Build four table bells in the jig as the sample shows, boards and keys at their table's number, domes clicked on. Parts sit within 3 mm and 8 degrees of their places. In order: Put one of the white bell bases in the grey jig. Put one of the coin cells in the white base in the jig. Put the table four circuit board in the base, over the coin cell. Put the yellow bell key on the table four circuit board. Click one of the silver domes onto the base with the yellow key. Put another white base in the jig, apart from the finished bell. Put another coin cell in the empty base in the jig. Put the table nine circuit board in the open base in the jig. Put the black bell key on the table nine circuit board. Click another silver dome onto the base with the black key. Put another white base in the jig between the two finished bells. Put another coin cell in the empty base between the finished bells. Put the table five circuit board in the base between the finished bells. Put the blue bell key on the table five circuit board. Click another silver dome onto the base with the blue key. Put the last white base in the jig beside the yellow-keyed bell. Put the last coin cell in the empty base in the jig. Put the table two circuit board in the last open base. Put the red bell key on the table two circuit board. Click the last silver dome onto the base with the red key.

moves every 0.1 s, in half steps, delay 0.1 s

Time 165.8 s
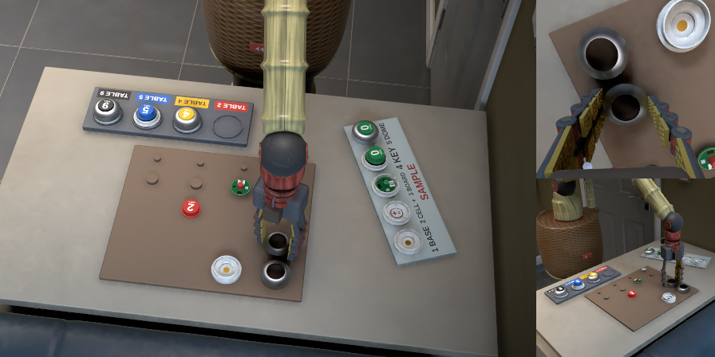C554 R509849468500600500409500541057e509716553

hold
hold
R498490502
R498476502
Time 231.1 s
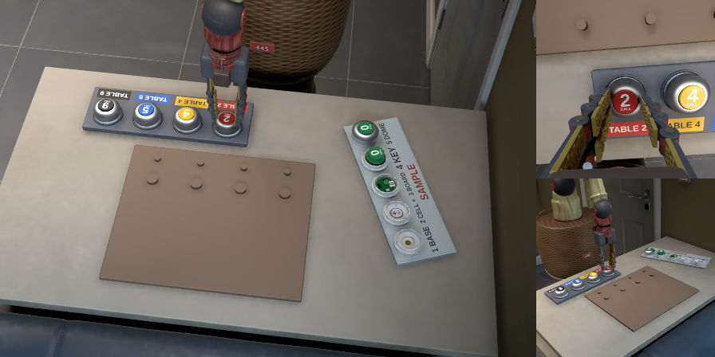C554 R482841544500600500401500515039e495681593

R496448504
R494420504
R486396504500498500500
R472386504
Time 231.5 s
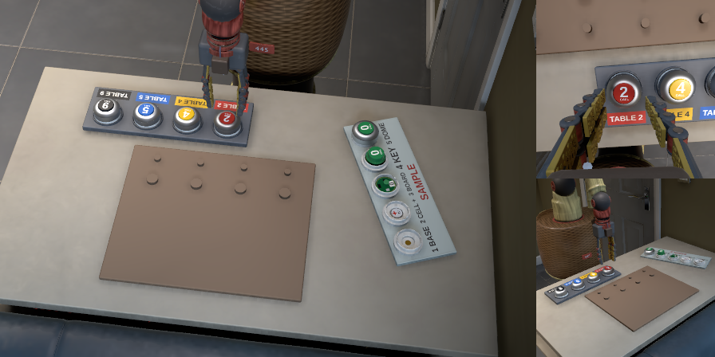C554 R482830544500600500401500515056e496676600

R444392505500498500500
R420410507500498500500
R404446509
R400480507502498500500
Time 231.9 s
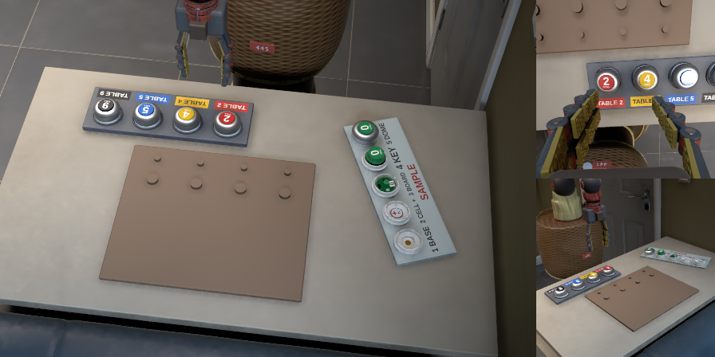C554 R469809545500600499401500514069e496666614

R410500507
R426506507
R450510509500498502500
R468512506
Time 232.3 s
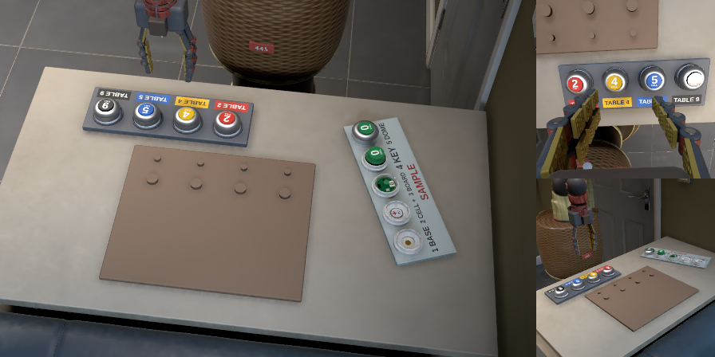C554 R452810546501600500401501513069e489667612

R486512504
R496510502
hold
R500500502
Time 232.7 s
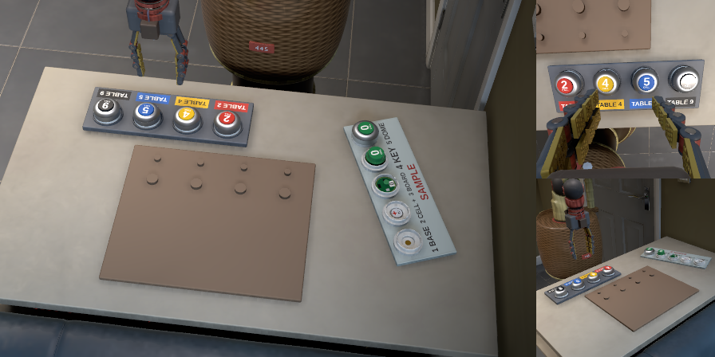C554 R449812547501600500401501512069e487669611

R500498502
hold
hold
hold
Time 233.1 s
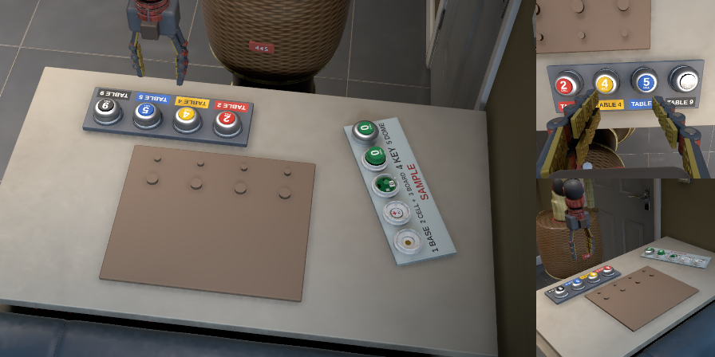C554 R449812547500600500401500512069e486669610

hold
R502498502
hold
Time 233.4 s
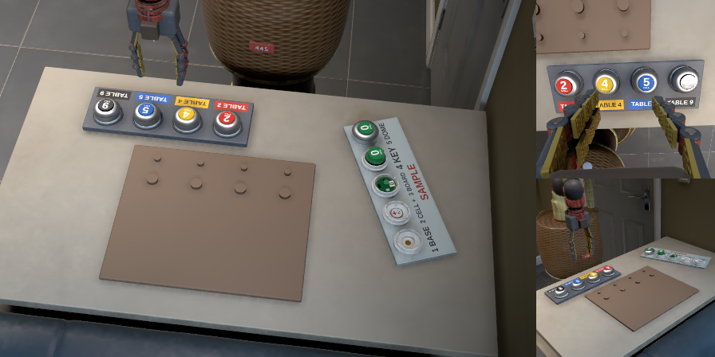C554 R449813546500600500401500512069e486669610

hold
R502496502
hold
hold
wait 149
done
